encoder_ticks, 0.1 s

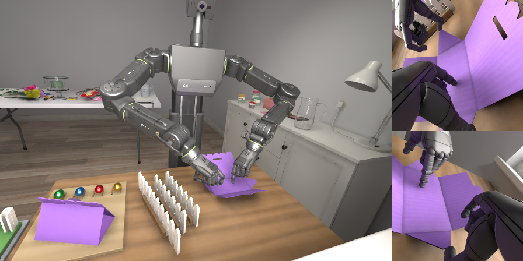R joints 61 33 -87 84 78 -31 -9, 541 -37 35, 0 15 -99, 55 83 12, 32, tips 12 9 91, 13 69 92, 5 37 62, -8 34 55, -18 33 50. L joints 62 43 -92 95 72 -40 -10, 484 109 17, -4 9 -100, -44 89 10, 57, tips 13 11 103, 12 -81 106, 5 -37 62, -9 -33 56, -18 -33 50. Torso joints 719. Base. Camera 1037 -229 424, -91 24 -35, 23 97 7
2738,2426,1057,3000,2934,1697,1941,32,12,9,91,13,69,92,5,37,62,-8,34,55,-18,33,50,2757,2539,1000,3134,2872,1589,1932,57,13,11,103,12,-81,106,5,-37,62,-9,-33,56,-18,-33,50,719,0,0,2048

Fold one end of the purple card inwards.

2710,2420,1085,3029,2798,1724,2149,29,16,11,90,13,69,92,5,37,62,-8,33,55,-18,33,50,2758,2531,995,3123,2873,1578,1930,55,13,10,103,14,-76,107,5,-36,63,-8,-34,55,-17,-33,51,718,0,0,2048
